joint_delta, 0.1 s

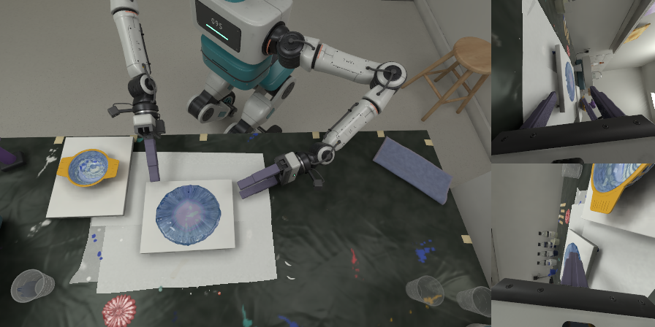R joints 119 -7 -132 73 -2 -7 50, 633 220 75, 57 73 -38, -23 -30 -93, 0. L joints 68 110 -87 116 33 21 -39, 486 426 62, 91 -40 -12, 11 -5 99, 85. Torso joints 98. Camera 717 562 809, -36 -23 -90, -66 75 7

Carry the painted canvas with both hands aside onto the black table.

L506495489496505501489500
